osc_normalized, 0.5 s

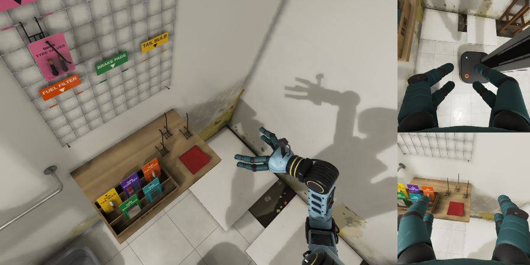R 427 -391 1111, 87 5 -50, 9 -99 6, 112, tips 19 -66 131, 19 66 131, -19 66 131, -19 -66 131. L 303 160 1005, -13 -57 -81, -99 1 16, 33, tips 19 25 130, 19 -24 130, -19 -24 130, -19 24 130. Base. Camera 346 61 1818, 28 -43 -86, -68 -72 14

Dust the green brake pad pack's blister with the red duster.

[0.000, 0.000, 0.000, 0.000, 0.000, 0.000, -1.00, 0.000, 0.000, 0.000, 0.000, 0.000, 0.000, 0.000, 0.000, 0.000, 0.000, 0.000, 0.000, -0.008, -0.001, 0.004, 0.000, 0.000, 0.000, 0.29, 0.000, 0.018, 0.008, 0.000, -0.021, 0.009, 0.000, -0.021, 0.009, 0.000, 0.021, 0.009, 0.000, 0.000, 0.000]
